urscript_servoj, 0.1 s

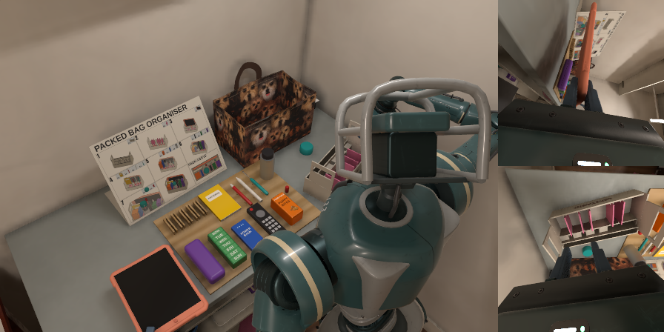R joints 77 89 -75 111 89 -76 4, 413 -426 215, 25 8 -96, -31 95 0, 38. L joints -45 32 40 83 146 -76 161, 248 472 86, 81 -58 -4, 5 1 100, 14. Torso joints 432. Base. Camera -213 490 1102, 58 -40 -72, -56 -83 1
servoj([1.3388, 1.5540, -1.3089, 1.9421, 1.5607, -1.3314, 0.0739]) # right
rq_move(167) # right
servoj([-0.7846, 0.5589, 0.6955, 1.4562, 2.5496, -1.3310, 2.8032]) # left
rq_move(223) # left
set_torso([0.432])
set_base([0.000, 0.000, 0.0000])

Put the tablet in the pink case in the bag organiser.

servoj([1.3379, 1.5555, -1.3097, 1.9414, 1.5617, -1.3291, 0.0716]) # right
servoj([-0.6390, 0.6973, 0.5898, 1.3913, 2.5686, -1.5360, 2.7926]) # left
rq_move(252) # left
set_base([0.000, 0.000, -0.0001])
